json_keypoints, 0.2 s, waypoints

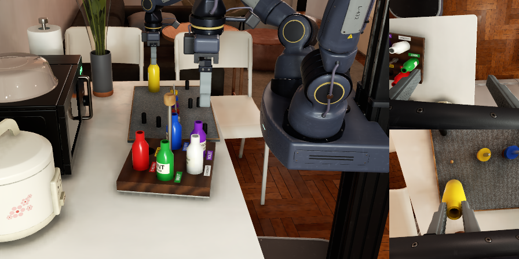R 555 -507 876, 0 0 -100, -11 99 0, 23. L 349 382 1110, 0 0 -100, 0 100 0, 110. Base. Camera 348 1308 1474, 2 -90 -44, -100 -3 2
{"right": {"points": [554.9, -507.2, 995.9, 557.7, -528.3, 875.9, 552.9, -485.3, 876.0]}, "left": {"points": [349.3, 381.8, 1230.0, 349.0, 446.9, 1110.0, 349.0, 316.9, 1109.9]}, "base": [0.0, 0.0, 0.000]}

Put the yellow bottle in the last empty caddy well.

{"right": {"points": [555.8, -506.6, 1006.9, 558.3, -524.6, 886.8, 554.2, -487.9, 886.9]}, "left": {"points": [349.2, 382.0, 1229.9, 349.1, 446.9, 1109.9, 349.1, 316.9, 1110.0]}, "base": [-0.1, -0.1, 0.000]}
